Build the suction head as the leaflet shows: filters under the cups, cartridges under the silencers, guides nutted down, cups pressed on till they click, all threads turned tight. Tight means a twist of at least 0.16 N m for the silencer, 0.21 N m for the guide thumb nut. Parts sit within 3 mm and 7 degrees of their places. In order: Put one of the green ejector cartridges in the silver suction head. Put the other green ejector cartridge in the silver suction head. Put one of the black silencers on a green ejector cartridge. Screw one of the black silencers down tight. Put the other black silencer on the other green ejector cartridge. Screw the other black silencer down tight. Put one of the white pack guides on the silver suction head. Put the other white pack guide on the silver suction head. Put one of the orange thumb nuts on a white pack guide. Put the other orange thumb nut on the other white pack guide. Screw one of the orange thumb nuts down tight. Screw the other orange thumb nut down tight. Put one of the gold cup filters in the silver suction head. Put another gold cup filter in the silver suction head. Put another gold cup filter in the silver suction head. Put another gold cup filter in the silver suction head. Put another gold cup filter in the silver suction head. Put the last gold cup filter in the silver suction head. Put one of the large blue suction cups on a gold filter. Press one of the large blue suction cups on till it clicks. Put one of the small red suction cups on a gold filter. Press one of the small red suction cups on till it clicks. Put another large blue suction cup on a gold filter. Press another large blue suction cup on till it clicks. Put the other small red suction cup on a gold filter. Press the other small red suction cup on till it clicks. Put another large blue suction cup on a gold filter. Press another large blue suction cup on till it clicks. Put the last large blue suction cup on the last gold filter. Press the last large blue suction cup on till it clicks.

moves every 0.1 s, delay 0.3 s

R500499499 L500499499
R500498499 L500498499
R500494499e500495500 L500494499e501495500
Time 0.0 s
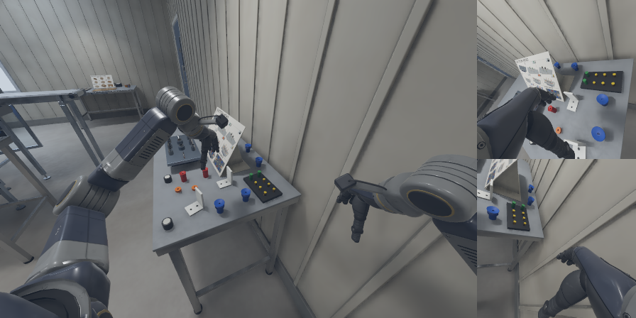C532 R572587319500600500524500597096t515488623i521606624m504606625r487607622l472604602e619584261 L474575371500600500476500403096t515512623i521394624m504394625r487393622l472396602e413570315

R500489499e500490500 L500489499e500489500
R500484498e500485500 L500484498e500485500
R499480498e500481501 L499479498e501482501
R499476499e500478502 L500475499e502478502
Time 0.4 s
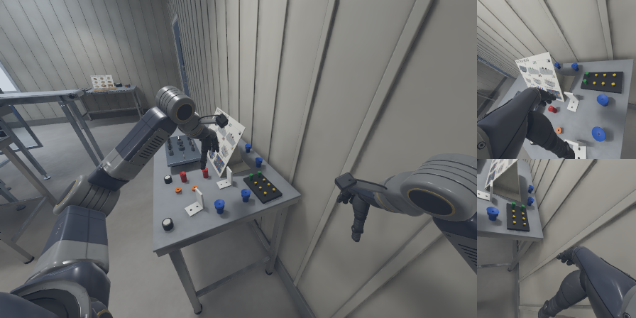C532 R572587319500600500524500597096t515488623i521606624m504606625r487607622l472604602e619584261 L474575371500600500476500403096t515512623i521394624m504394625r487393622l472396602e413569315

R500476499e499478502 L500476499e502478501
R500477499e500479501 L500478499e501479501
R500481499e500481500 L500481499e501481500
R500481499e500482500 L500481499e501482500
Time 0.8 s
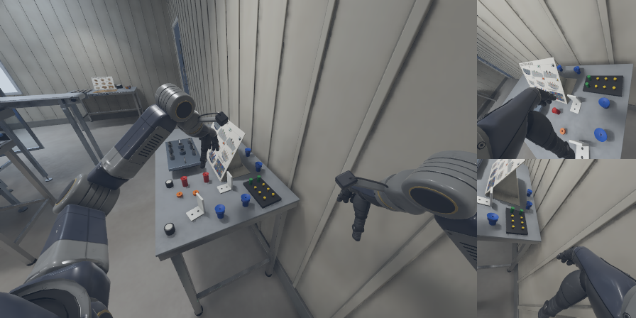C532 R572586319500600500524500597096t515488623i521606624m504606625r487607622l472604602e619584261 L474573371500600500476500403096t515512623i521394624m504394625r487393622l472396602e413570316

R500481499e500482500 L500481498e501482500
R500482499e500483500 L500482498e500482500
R500482499e500483500 L499482499e501483500
R500481499e500482500 L500481499e501482501
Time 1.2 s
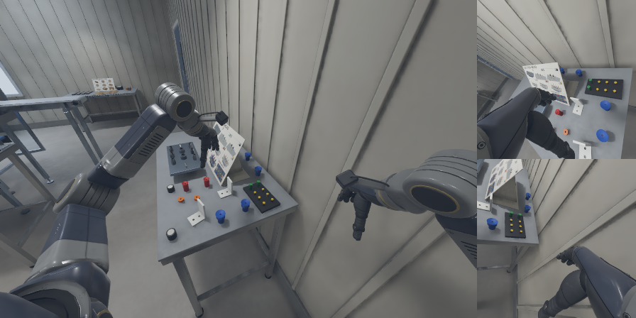C532 R572585319500600500524500597096t515488623i521606624m504606625r487607622l472604602e619582262 L474573371500600500476500403096t515512623i521394624m504394625r487393622l472396602e413568316

R499482498e500482500 L500481499e501482500
R500482498e500483500 L500482499e501482500
R500482499e499483500 L500482499e501483500
R500479499e499480501 L500479498e501480501
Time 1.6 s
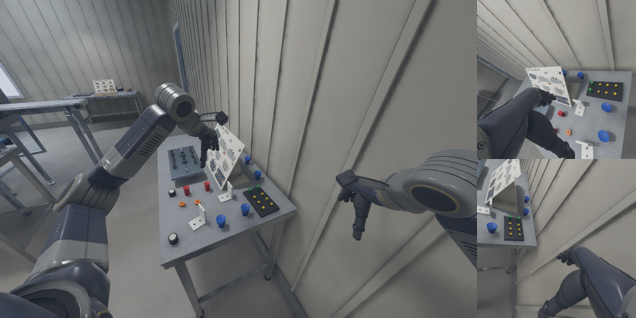C532 R572586319500600500524500597096t515488623i521606624m504606625r487607622l472604602e619582261 L474573371500600500476500403096t515512623i521394624m504394625r487393622l472396602e413568316

R499479499e500480500 L500479498e501480500
R500479499e500480500 L499479499e501480500
R500479498e500480500 L499478499e501479500
R500479498e500480500 L500478499e501479501
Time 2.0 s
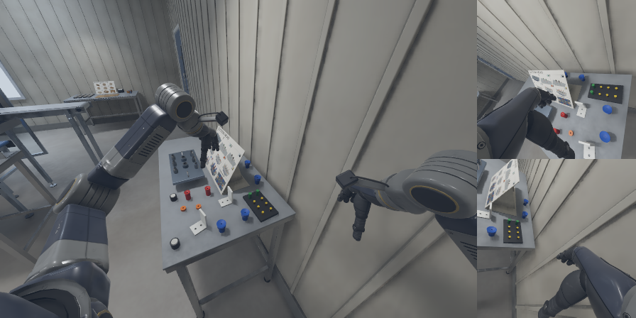C532 R572586319500600500524500597096t515488623i521606624m504606625r487607622l472604602e619584261 L474573371500600500476500403096t515512623i521394624m504394625r487393622l472396602e413570316

R500480499e500481500 L500480498e501481500
R500480499e500481500 L500481498e501481500
R499481499e500481500 L500481499e500481500
R499484499e500483499 L500483499e500483500
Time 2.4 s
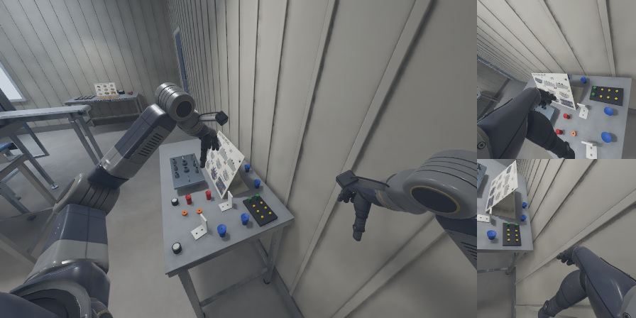C532 R572586319500600500524500597096t515488623i521606624m504606625r487607622l472604602e619583261 L474573371500600500476500403096t515512623i521394624m504394625r487393622l472396602e413568316

R500488498e500488498 L500488499e500487499
R500493498e501494498 L500494498
hold
hold
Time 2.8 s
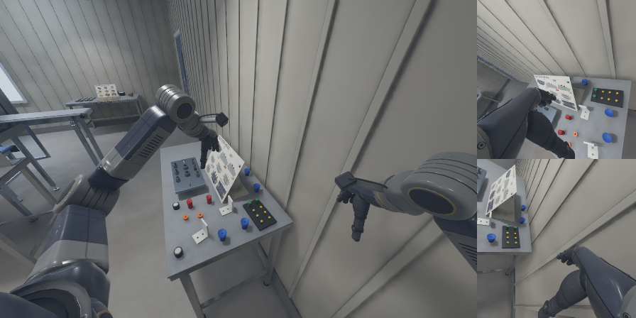C532 R572587319500600500524500597096t515488623i521606624m504606625r487607622l472604602e619584261 L474574371500600500476500403096t515512623i521394624m504394625r487393622l472396602e413569315

hold
hold
hold
B500502500
B500506498
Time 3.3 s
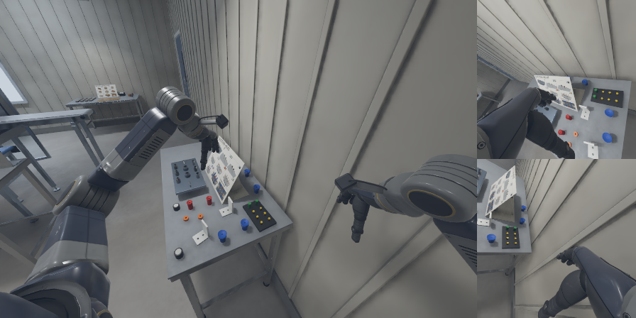C532 R572587319500600500524500597096t515488623i521606624m504606625r487607622l472604602e619584261 L474575371500600500476500403096t515512623i521394624m504394625r487393622l472396602e412569315

B499512496
L497499500 B499519495
B498526494
B498532492
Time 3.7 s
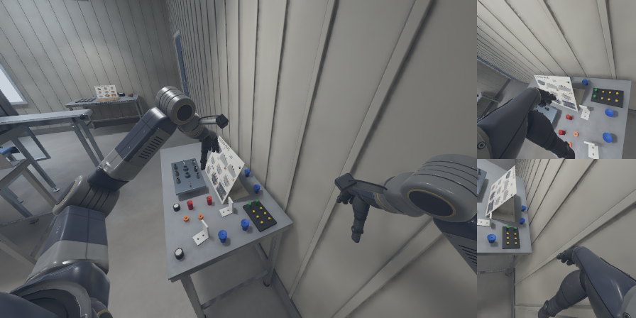C532 R572587319500600500524500597096t515488623i521606624m504606625r487607622l472604602e618583261 L474574371500600500476500403096t515512623i521394624m504394625r487393622l472396602e411569315

B498538490
B498543489
L499500499 B497548487
B497552486
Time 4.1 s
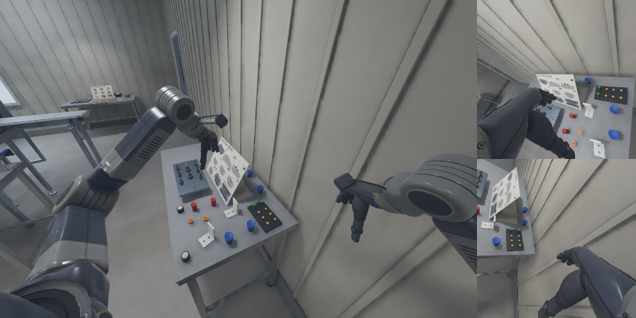C532 R572587319500600500524500597096t515488623i521606624m504606625r487607622l472604602e618583261 L474574371500600500476500403096t515512623i521394624m504394625r487393622l472396602e412569315

B497556485
B497560485
B497562484
B497564484
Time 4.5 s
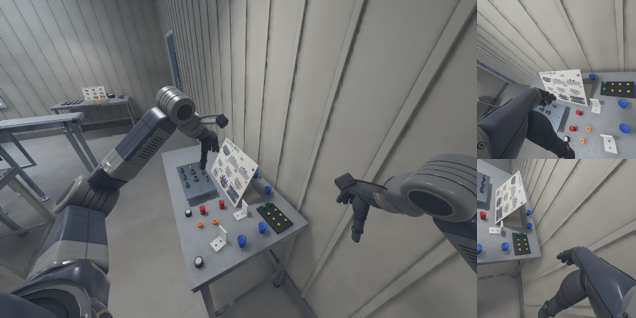C532 R572587319500600500524500597096t515488623i521606624m504606625r487607622l472604602e618583261 L474574371500600500476500403096t515512623i521394624m504394625r487393622l472396602e412569315

B497565483
B497566483
B497566483
B496565483
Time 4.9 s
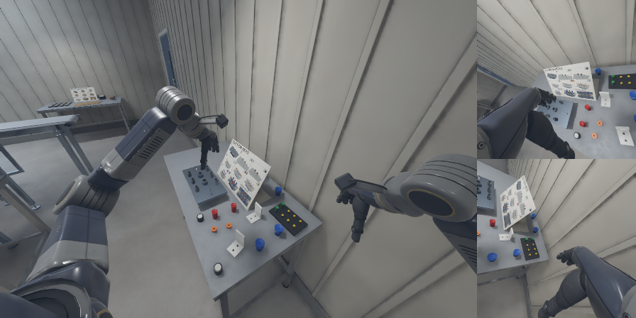C532 R572587319500600500524500597096t515488623i521606624m504606625r487607622l472604602e622583261 L474574371500600500476500403096t515512623i521394624m504394625r487393622l472396602e415569314

B496564483
B497562484
B497559485
B497555485
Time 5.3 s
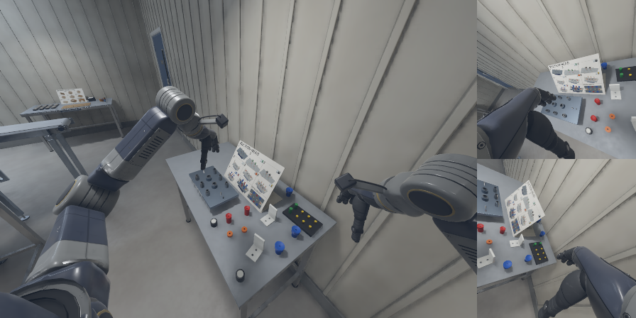C532 R572587319500600500524500597096t515488623i521606624m504606625r487607622l472604602e622583261 L474575371500600500476500403096t515512623i521394624m504394625r487393622l472396602e416569314

B498551486
B498547488
B498542489
B498537490
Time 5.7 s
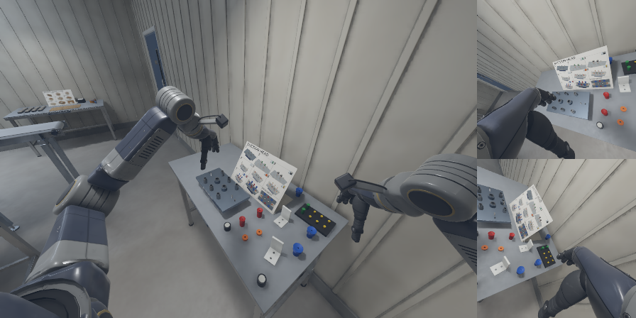C532 R572587319500600500524500597096t515488623i521606624m504606625r487607622l472604602e620583261 L475575371500600500476500403096t515512623i521394624m504394625r487393622l472396602e413569315

B498531492
B498525494
B499518495
B499512497
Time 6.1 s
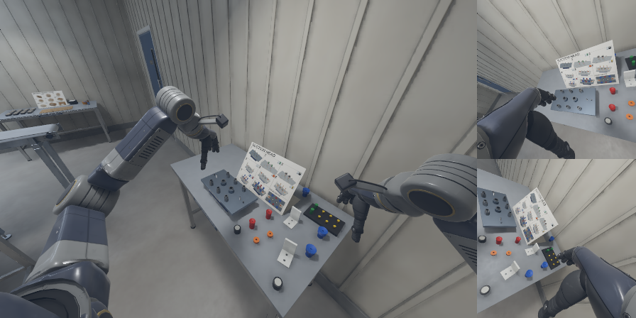C532 R573587319500600500524500597096t515488623i521606624m504606625r487607622l472604602e620583260 L475575371500600500476500403096t515512623i521394624m504394625r487393622l472396602e413569315

B500506499
B502503498
B505505495
B510511491
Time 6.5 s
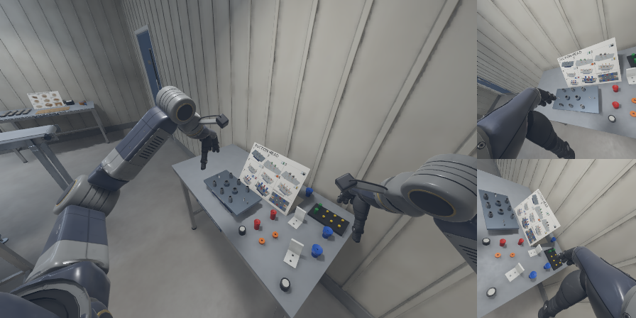C532 R573587319500600500524500597096t515488623i521606624m504606625r487607622l472604602e620583260 L475575371500600500476500403096t515512623i521394624m504394625r487393622l472396602e413569315

B515517487
B519522484
B523527480
B527531477
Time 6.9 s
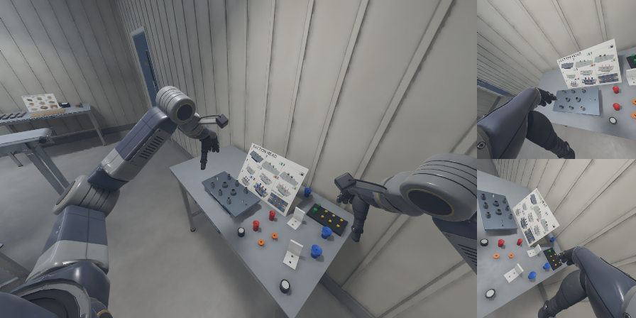C532 R572587319500600500524500597096t515488623i521606624m504606625r487607622l472604602e618584262 L474574372500600500476500403096t515512623i521394624m504394625r487393622l472396602e411569317

B531535473
B534538471
B537541468
B540544466
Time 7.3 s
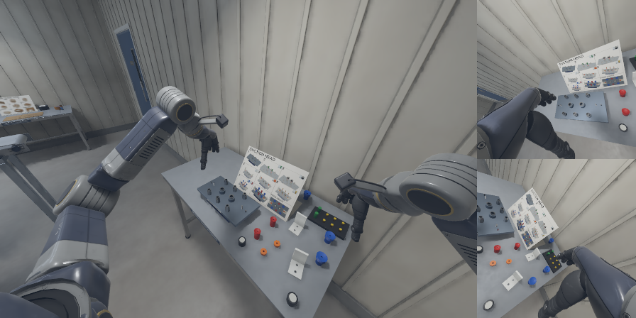C532 R572587319500600500524500597096t515488623i521606624m504606625r487607622l472604602e619583261 L474574372500600500476500403096t515512623i521394624m504394625r487393622l472396602e413569316

B543547463
B545550462
B546551461
B547552460
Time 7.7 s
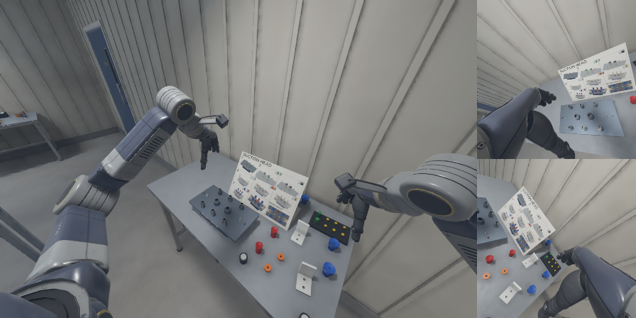C532 R572587319500600500524500597096t515488623i521606624m504606625r487607622l472604602e619583261 L474574372500600500476500403096t515512623i521394624m504394625r487393622l472396602e412569316

B548552459
B548552459
B547552460
B546551461
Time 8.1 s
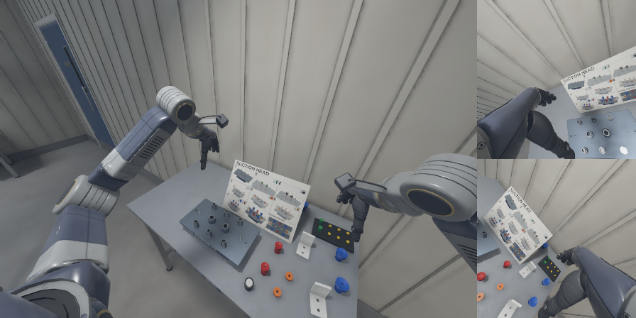C532 R572587319500600500524500597096t515488623i521606624m504606625r487607622l472604602e619583261 L474575371500600500476500403096t515512623i521394624m504394625r487393622l472396602e413569316

B545550462
B544548463
B542546464
B539543467
